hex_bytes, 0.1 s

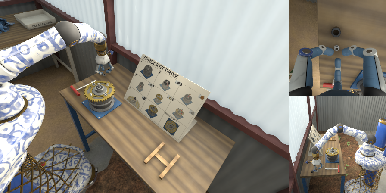R -233 727 919, 0 100 0, 45 0 -89, 24, tips 0 -20 133, 17 10 133, -17 10 133. Base. Camera 756, 5 72 69, 100 -7 0

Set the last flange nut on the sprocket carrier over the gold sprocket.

7FD7F385C8018007EFD4F800800800800800800800800800800800800
